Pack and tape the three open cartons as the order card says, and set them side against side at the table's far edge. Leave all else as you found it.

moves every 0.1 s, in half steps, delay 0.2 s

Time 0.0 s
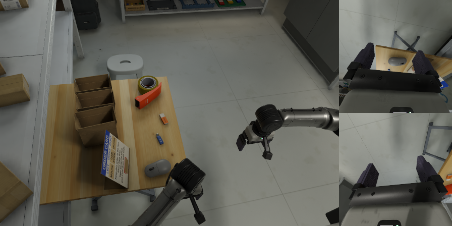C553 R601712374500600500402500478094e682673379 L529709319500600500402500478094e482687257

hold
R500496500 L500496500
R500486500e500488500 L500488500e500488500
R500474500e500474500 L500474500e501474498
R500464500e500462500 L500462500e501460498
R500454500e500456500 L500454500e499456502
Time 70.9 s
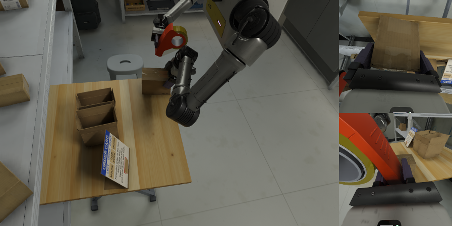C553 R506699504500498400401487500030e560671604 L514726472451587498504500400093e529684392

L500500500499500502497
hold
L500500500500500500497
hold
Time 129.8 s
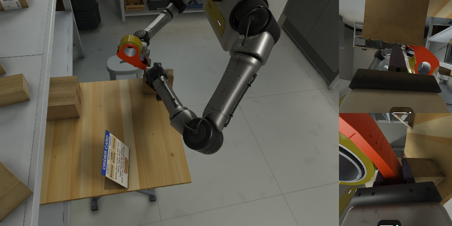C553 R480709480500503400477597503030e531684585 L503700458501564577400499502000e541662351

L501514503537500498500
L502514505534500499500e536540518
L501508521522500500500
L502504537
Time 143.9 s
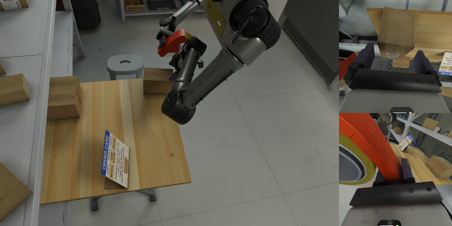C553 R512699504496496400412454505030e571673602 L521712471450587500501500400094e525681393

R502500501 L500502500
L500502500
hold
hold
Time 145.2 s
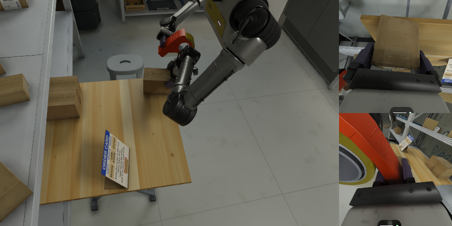C553 R513699504496496400412454505030e571673602 L516725472450587500500500400094e526681392

L500500500500500500497
hold
hold
hold
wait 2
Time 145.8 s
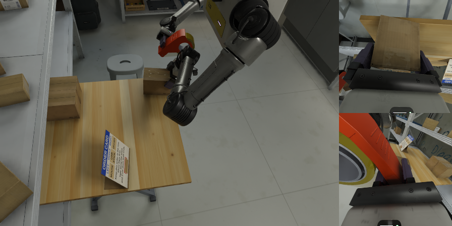C553 R513699504496496400412454505030e571673602 L516725472450587500500500400094e526681391

L500500500500500500497
hold
L500500500500500500497
hold
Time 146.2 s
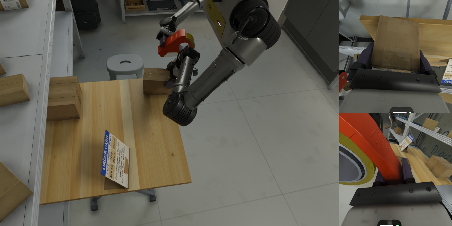C553 R513699504496496400412454505030e571673602 L516725472450587500500500400088e526681391

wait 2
R485502477500490509500 L488496501
R469506451501478521500 L476490494500498500500
R457506438503474526500 L461490458500496500500
R457506440503474526500 L454494418499494502500e500464426
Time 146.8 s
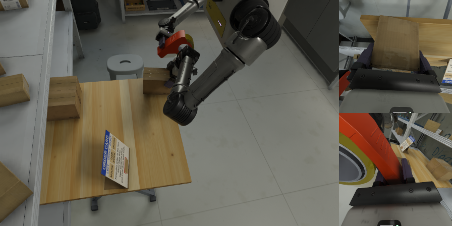C553 R512700502499496400413451503030e569675600 L516725472450587500500500400087e526681391

R463508441501474525500 L456496401499492502500e504456412
R468510443501474525500 L458496402500492500500e511454412
R466510447503474524500 L454498405502492501500e518454415
R463508450503474524500 L449496407502492501500e519452422
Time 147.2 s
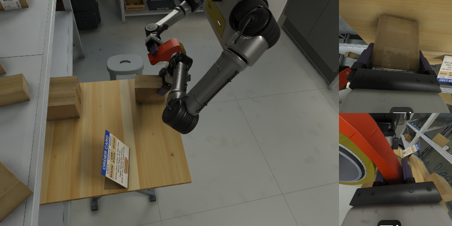C553 R503701489520499402426434486030e551684591 L507724458450587497505499400087e526675378

R465510451503476526500 L443496408499490502500e518452433
R466512451501476525500 L438498410499490502500e516452443
R470512453503474526500 L433500419500492500500
R468514457503474524500 L426500424500494500500
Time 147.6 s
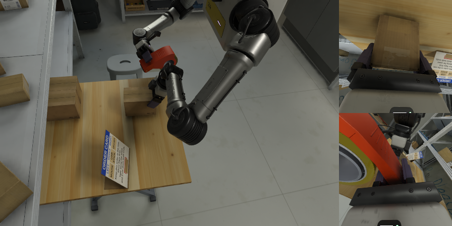C553 R495704477540507409447420471030e534689579 L494723435450586494512500401086e530664361

R467514459505476525500 L416498435499494502500
R470516462504476527500 L410498443499494502500e485468490
R472518466507476526500 L405498458e471472503
R472520468507476526500 L401500470e465480516
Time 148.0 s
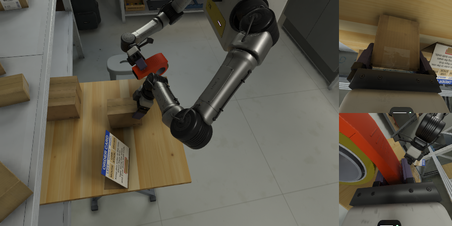C553 R488708467554519418471413461030e520690566 L478724419451587491517500401086e531656353

R473522473509476527500 L398502480e460486525
R474524476509478527500 L395500485
R477524479509478527500 L395500487
R480524481511480526500 L395500485
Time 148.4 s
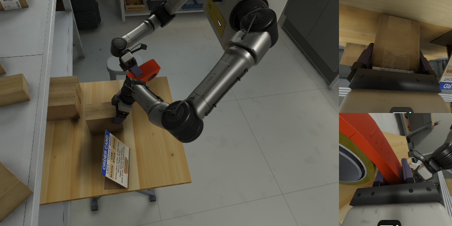C553 R484712461562532429494411455030e508688555 L459724413451587491518500402086e524651356

R492522485513488522500 L396502483e452490550
R505520487513496518500 L400502485
R515518488517500520500 L427502490
R522516484522502523500 L455502495
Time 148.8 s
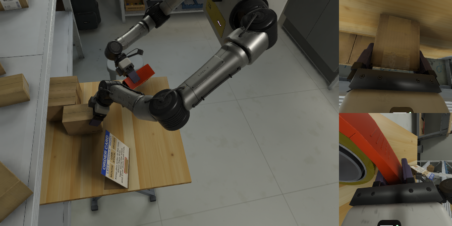C553 R480718456563551441519417448030e501685548 L433724409451587491518500402086e514650366

R522518482525502526500 L479504501
R520518483521500524500 L493506505500500500507
R510510489512500515500 L499506506
R503502499506500505500
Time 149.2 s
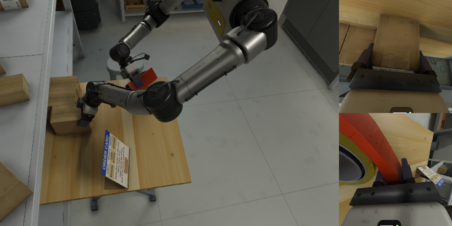C553 R484722453551570450532431436030e500684547 L424725409450586491518500402086e509650373

hold
hold
hold
hold
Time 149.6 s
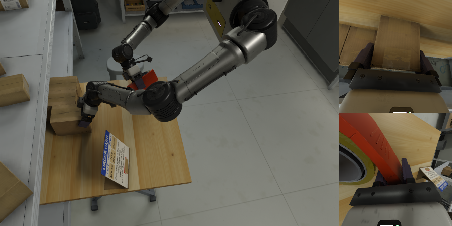C553 R485723452548574453536435433030e499684547 L424725409450586491518500402093e509650374

hold
hold
R500500500502500501500
hold
hold
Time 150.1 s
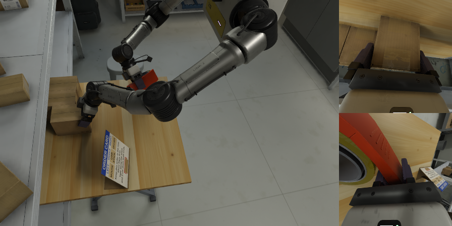C553 R485723452548574453536435433030e499684547 L424726409451586491518500402093e509650374

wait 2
R498498499 L500498500
hold
L499498497
hold
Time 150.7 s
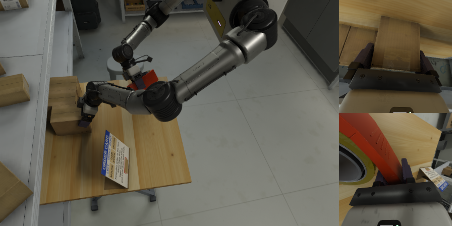C553 R485723452548574453536435433030e499684547 L424725409451586491518500402093e509650374

hold
hold
R505510494512500511500 L519506503499500506500
R513520488522500523500 L539510507497500514500
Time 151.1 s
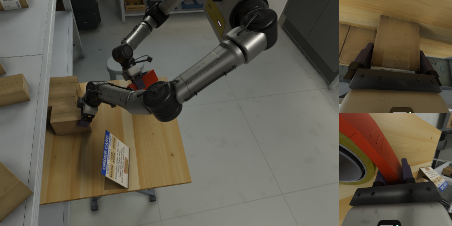C553 R485723452548574453536435433030e499684546 L424725409451586491518500402093e509650374

R519524485525500526500 L557510507495500520500e536518464
R520524488523500525500 L555508508496500521500e534518468
R510514494514500516500 L532504507498500513500
L509502505500500504500
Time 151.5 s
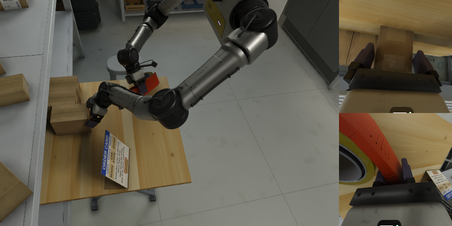C553 R488727450535587465545452425030e498683544 L433727410441580489518499402093e514652369

hold
L497500501500500500466
L501500498
hold
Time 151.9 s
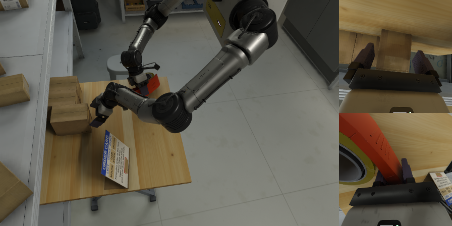C553 R488728449531590468547457423030e498683542 L435727411438578489518500402093e517654366

hold
hold
hold
hold
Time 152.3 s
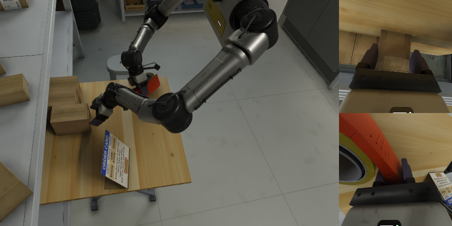C553 R489729449531590468547457423030e498683542 L435727411438578489518500402072e517654366

L500500500
R500500500504500502500 L497500501
R505510496512500511500 L485502499499500506500
R509520491520500522500 L471502494499500511500
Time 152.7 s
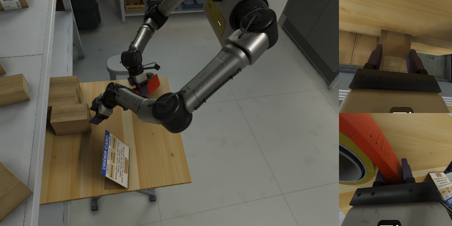C553 R489729449531590468547457423030e498683542 L435727411438578489518500402059e517654366

R510526489524500528500 L462502492498500508500
R509526491524500528500 L455500491
R505524494523500525500 L454498493
R502520496519500521500 L458498494
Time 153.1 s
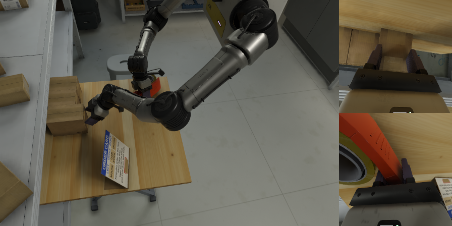C553 R491733447516597482553476418030e498683537 L429728410434575488518500402059e516656369

R504516497514500516500 L469500495
R503514499512500513500 L484500496501500498500
L506492501502500492500e491482495
R501500498504500502500 L521486504502500487500
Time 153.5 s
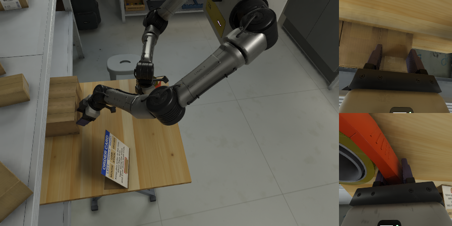C553 R491738447501600494555494416030e498684531 L421728409434575488518500402059e512655374

L515490501501500489500
hold
hold
hold
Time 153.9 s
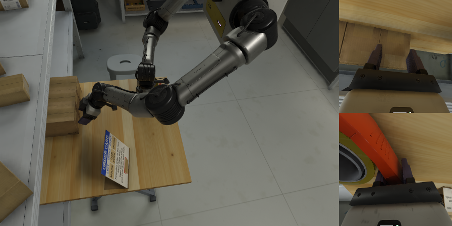C553 R491739446499600496555497416030e498684529 L424726409440579489518500402059e511652372

hold
L500500500
R500500500500500500511 L505488503501500494500
L513464505504500479500
R499488502 L522442500506500470500
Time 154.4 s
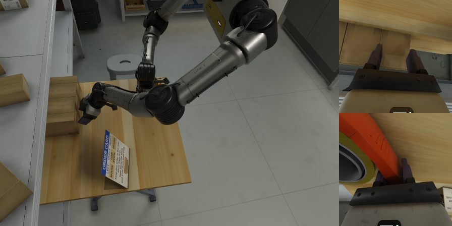C553 R491739446499600496555497416030e498684529 L424726409440579489518500402059e511652372

R498468499 L531434491506500465500
R498442499e479482503 L544434475505500469500
R500416500e470476502 L553436457505500478500
R506400501498500508500e471476503 L559442442504500484500e539452432
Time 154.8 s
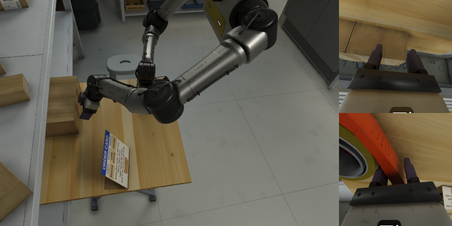C553 R491735447499600495555497416041e498683530 L429715409456590492518500402059e510643368

R515396501495500522500 L560446434502500487500e546454431
R514418503494500524500 L548460446
R507462504 L524482474
L505496496501500498500
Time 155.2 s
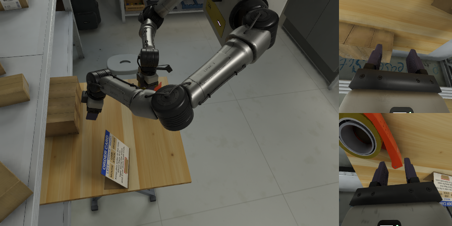C553 R492718447494600494555498416041e492678531 L439704400467594494518500402059e517633354

hold
hold
hold
hold
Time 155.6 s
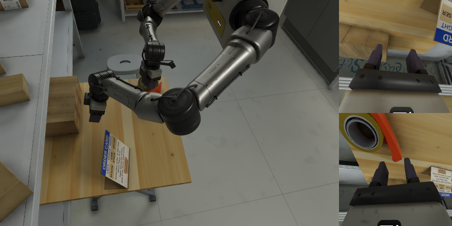C553 R493710447486599492555501416041e491677531 L443700395469595495518500402059e520632351

hold
R500500500
hold
hold
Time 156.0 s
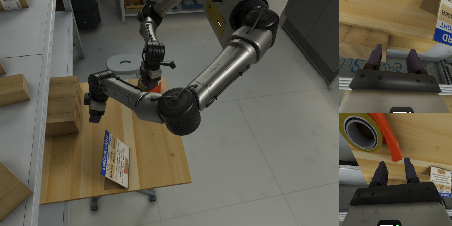C553 R493710447486599492555501416041e491677531 L443700395470595495518500402059e520632351

hold
hold
hold
hold
